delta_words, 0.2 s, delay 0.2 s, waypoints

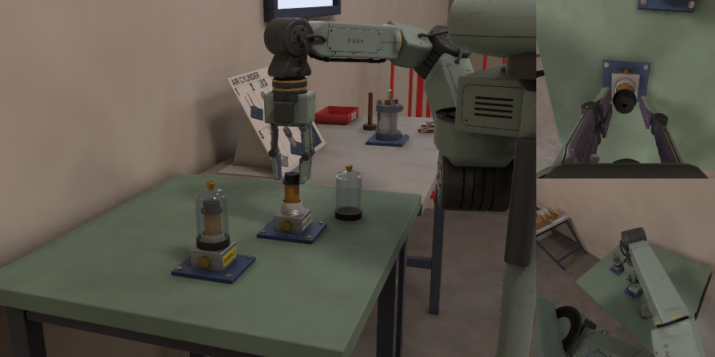R 37 311 1135, 1 100 0, -95 1 31, 41. Base. Camera 434, -1 28 96, 100 2 0

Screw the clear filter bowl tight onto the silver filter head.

R up 5 away 1 ccw 5 open 37 B500500500
